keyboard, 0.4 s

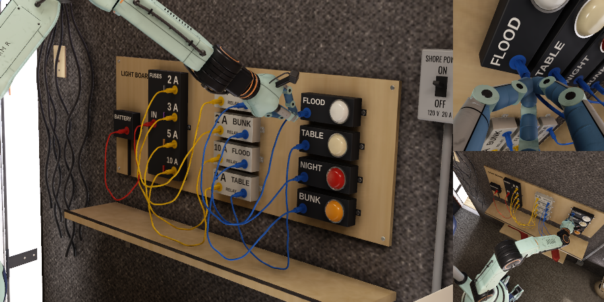R 151 205 1660, 66 41 63, -30 91 -28, 0, tips 0 -1 145, 3 7 148, -6 4 148. Base. Camera 583, 0 18 98, 100 -2 0

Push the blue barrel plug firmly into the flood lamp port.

> d1 r1 w1 z17 thumb 0 -62 36 index 61 36 59 middle -61 36 58
